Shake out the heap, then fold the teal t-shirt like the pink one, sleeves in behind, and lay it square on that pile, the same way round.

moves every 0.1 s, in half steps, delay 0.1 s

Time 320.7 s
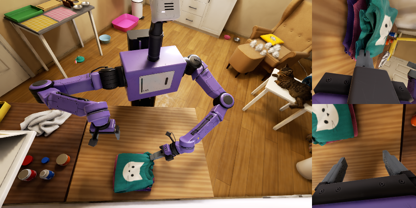C555 R458669313500600493400500497091e386636353 L513704297419556481444417498003e616657366

L496494501499500502510
L498494499
L500496500500500500503
hold
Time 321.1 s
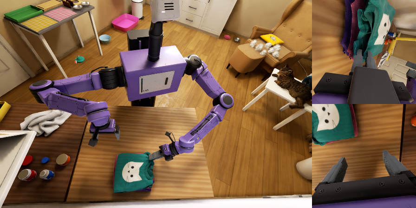C555 R458669313500600493400500497091e386636353 L512703297419555480445417498016e616657366

L504498501
L511498504
L520496505e513506513
L529494508
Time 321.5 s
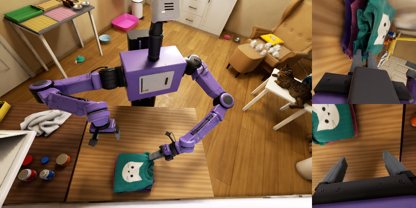C555 R458669313500600493400500497091e386636353 L513703297419555480444417498016e616657366

L537492509
L544488513
L550480515501500498503
L555468519499498489500
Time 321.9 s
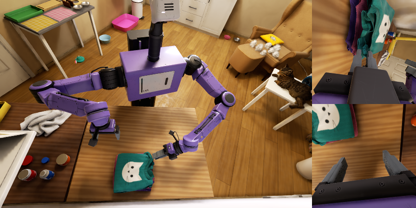C555 R458669313500600493400500497091e386636353 L518702298419555480444417498016e620657369

L557456526500498477517e536440523
L559442533497496465500
L560432540499496460524
L561424544497496459500
